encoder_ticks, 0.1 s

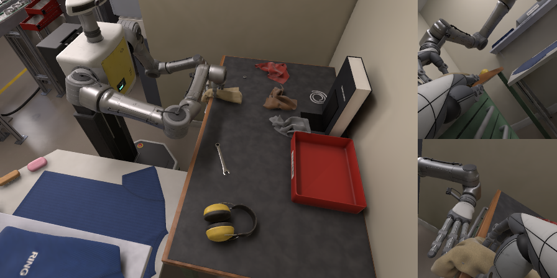R joints 77 22 -72 98 82 -54 2, 541 180 941, -9 0 -100, 4 100 0, 46, tips 14 20 134, 24 82 135, 7 82 135, -11 80 131. L joints -5 26 9 114 101 -81 -65, 448 230 812, 15 -62 -77, -18 74 -64, 38, tips 31 -105 101, 29 -152 108, 5 -166 110, -19 -156 105. Torso joints 717. Base. Camera 727 -835 1820, -14 61 -78, 98 21 -1
2921,2300,1232,3167,2984,1431,2075,46,14,20,134,24,82,135,7,82,135,-11,80,131,1995,2349,2156,3350,3197,1129,1303,38,31,-105,101,29,-152,108,5,-166,110,-19,-156,105,717,0,0,2048

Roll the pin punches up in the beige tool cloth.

2920,2299,1231,3166,2984,1432,2074,31,15,28,133,25,78,135,7,81,135,-11,80,132,1996,2345,2150,3356,3190,1134,1308,38,31,-104,101,29,-155,104,5,-165,111,-19,-156,105,717,0,0,2048
